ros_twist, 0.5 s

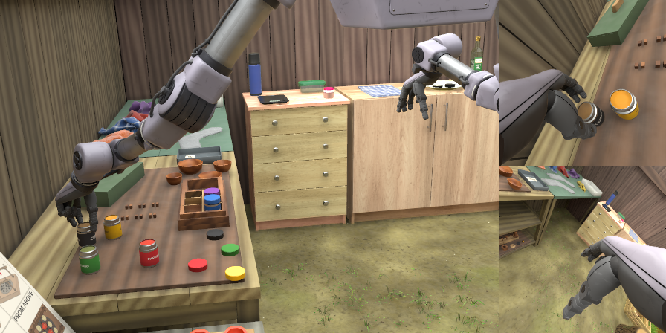R 430 -330 245, 0 0 -100, 100 0 0, 96, tips 15 -12 123, 26 105 124, 5 106 125, -16 106 122, -40 102 103. L 414 656 72, 0 0 -100, -85 -52 0, 55, tips 15 -12 124, 24 -81 125, 5 -82 125, -11 -40 66, -27 -38 59. Base. Camera -873 622 600, 90 -29 -31, -32 -95 -5

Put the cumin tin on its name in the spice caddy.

right_twist: {linear: {x: 0.000, y: 0.000, z: 0.000}, angular: {x: 0.00, y: 0.00, z: 0.00}}
right_gripper: {position: 0.096}
right_thumb: {thumb_x: 0.000, thumb_y: 0.000, thumb_z: 0.000}
right_index: {index_x: 0.000, index_y: 0.000, index_z: 0.000}
right_middle: {middle_x: 0.000, middle_y: 0.000, middle_z: 0.000}
right_ring: {ring_x: 0.000, ring_y: 0.000, ring_z: 0.000}
right_little: {little_x: 0.000, little_y: 0.000, little_z: 0.000}
left_twist: {linear: {x: 0.000, y: 0.001, z: -0.020}, angular: {x: 0.00, y: 0.00, z: 0.00}}
left_gripper: {position: 0.030}
left_thumb: {thumb_x: 0.000, thumb_y: -0.029, thumb_z: 0.000}
left_index: {index_x: -0.003, index_y: 0.029, index_z: 0.000}
left_middle: {middle_x: 0.000, middle_y: 0.027, middle_z: 0.000}
left_ring: {ring_x: 0.000, ring_y: 0.000, ring_z: 0.000}
left_little: {little_x: 0.000, little_y: 0.000, little_z: 0.000}
cmd_vel: {linear: {x: 0.000, y: 0.000}, angular: {z: 0.000}}
